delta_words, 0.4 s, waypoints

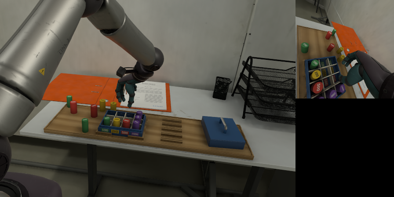R -51 434 843, 0 100 2, -63 -2 78, 36, tips 15 21 124, 24 72 125, 6 73 125, -10 41 65, -22 39 60. Base. Camera 538, 4 44 90, 100 -8 0

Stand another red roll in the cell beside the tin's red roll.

R left 130 down 8 away 23 tipnear 1 open 1t500499500i500500500m500500500r500499501l501500499 B500500500
